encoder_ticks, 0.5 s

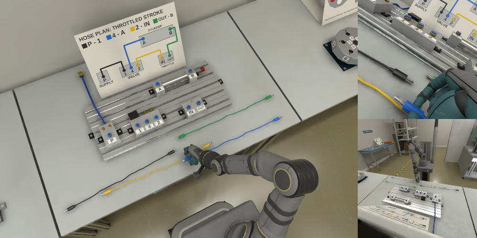R joints 52 32 44 138 -12 -16 -1, 428 30 868, 1 30 -96, 100 -1 0, 1, tips 14 29 91, 15 47 93, 5 37 54. Torso joints 582. Camera 191 247 2048, 32 -21 -92, -44 -89 4
2640,2417,2545,3623,1915,1867,2034,1,14,29,91,15,47,93,5,37,54,582

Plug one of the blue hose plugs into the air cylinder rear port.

2179,2252,2401,3619,2366,1849,1886,0,16,46,81,18,31,81,5,37,53,581
